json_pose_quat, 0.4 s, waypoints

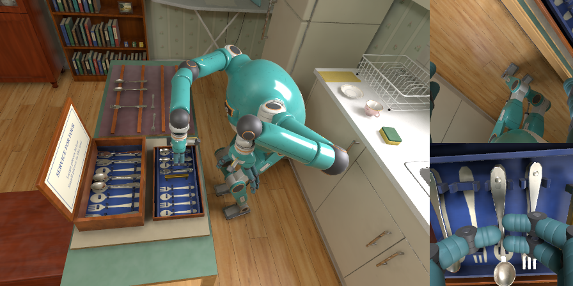R 471 216 50, 2 -1 -100, 19 98 -1, 1, tips 0 -9 129, 12 9 131, -12 8 131. L 319 440 185, -1 0 -100, 57 -82 -1, 126, tips 0 75 145, 12 -74 147, -12 -74 147. Base. Camera 629 894 914, -29 -62 -73, -94 32 10
{"right": {"position": [0.471, 0.216, 0.050], "rotation": [0.011, 0.093, 0.996, -0.004], "gripper": 0.001, "thumb": [0.000, -0.009, 0.129], "index": [0.012, 0.009, 0.131], "middle": [-0.012, 0.008, 0.131]}, "left": {"position": [0.319, 0.440, 0.185], "rotation": [0.001, -0.954, -0.300, 0.005], "gripper": 0.126, "thumb": [0.000, 0.075, 0.145], "index": [0.012, -0.074, 0.147], "middle": [-0.012, -0.074, 0.147]}, "base": [0.000, 0.000, 0.000]}

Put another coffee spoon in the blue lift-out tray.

{"right": {"position": [0.471, 0.216, 0.029], "rotation": [0.011, 0.093, 0.996, -0.003], "gripper": 0.000, "thumb": [0.000, -0.004, 0.125], "index": [0.012, 0.004, 0.128], "middle": [-0.012, 0.004, 0.128]}, "left": {"position": [0.319, 0.440, 0.186]}}
